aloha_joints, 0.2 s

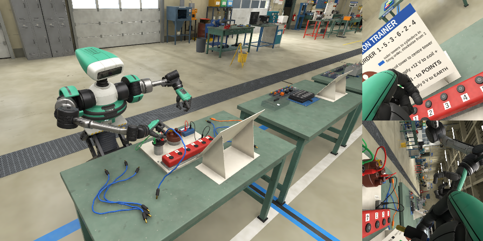R joints 111 19 -106 65 0 58 44, 571 112 251, 31 73 -61, -73 60 34, 3, tips 16 33 125, 16 58 126, 6 45 63, -10 43 56, -22 41 51. L joints 119 83 -82 121 80 -86 46, 465 327 290, 0 -1 -100, -99 -14 0, 10, tips 18 -29 107, 17 -65 108, 6 -43 74, -10 -41 66, -21 -39 60. Torso joints 214. Base. Camera 1425 -497 917, -67 57 -48, 63 77 4
[2.074, 1.450, -1.429, 2.116, 1.395, -1.504, 0.798, 0.11, 0.018, -0.029, 0.107, 0.017, -0.065, 0.108, 0.006, -0.043, 0.074, -0.010, -0.041, 0.066, -0.021, -0.039, 0.060, 1.930, 0.333, -1.858, 1.130, -0.005, 1.007, 0.775, 0.04, 0.016, 0.033, 0.125, 0.016, 0.058, 0.126, 0.006, 0.045, 0.063, -0.010, 0.043, 0.056, -0.022, 0.041, 0.051, 0.214, 0.000, 0.000, 0.000]

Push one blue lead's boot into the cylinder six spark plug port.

[2.074, 1.450, -1.429, 2.116, 1.395, -1.504, 0.798, 0.11, 0.018, -0.029, 0.107, 0.017, -0.065, 0.108, 0.006, -0.044, 0.074, -0.010, -0.041, 0.066, -0.021, -0.039, 0.060, 1.965, 0.295, -1.930, 1.235, -0.113, 0.797, 0.761, 0.00, 0.016, 0.050, 0.119, 0.018, 0.042, 0.120, 0.006, 0.045, 0.063, -0.010, 0.043, 0.056, -0.022, 0.041, 0.051, 0.214, 0.000, 0.000, 0.000]
